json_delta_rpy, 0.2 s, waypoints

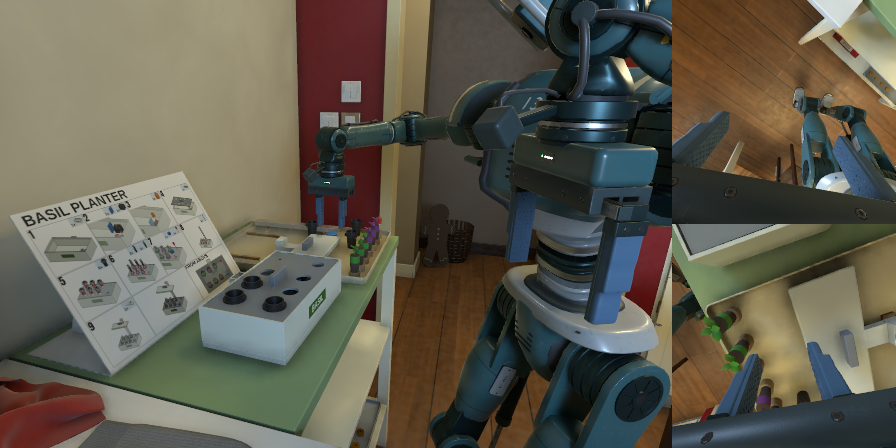R 378 -367 135, 1 1 -100, 86 -50 0, 49. L 253 329 293, 0 -1 -100, 0 -100 1, 110. Base. Camera 490 643 447, -12 -95 -30, -99 12 0

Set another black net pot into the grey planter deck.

{"right": {"position": {"x": -27.9, "y": -50.2, "z": -4.0}, "rotation": {"roll": 0.0, "pitch": 0.0, "yaw": 1.0}}, "left": {"position": {"x": 0.0, "y": 0.1, "z": 0.0}}}
